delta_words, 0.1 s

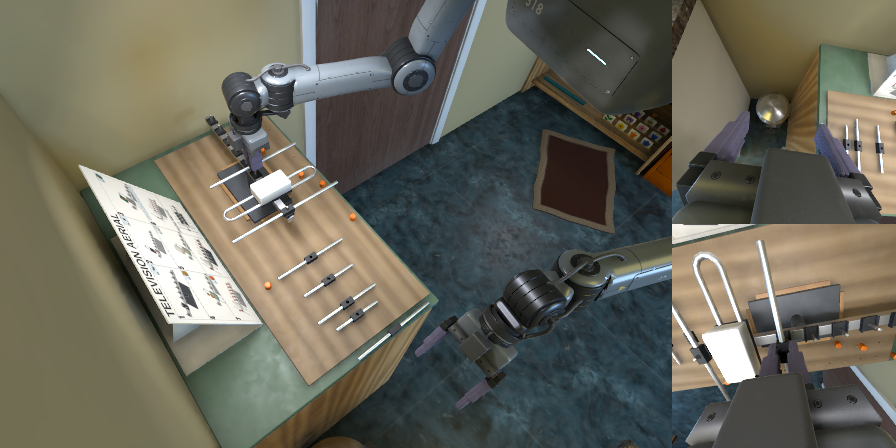R -171 813 695, 0 100 0, -61 0 79, 15. L 215 760 180, -53 76 -37, -57 0 82, 94. Base. Camera 967, 3 84 54, 100 -4 0

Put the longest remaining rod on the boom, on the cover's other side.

R down 7 close 15 L right 0 B500500500
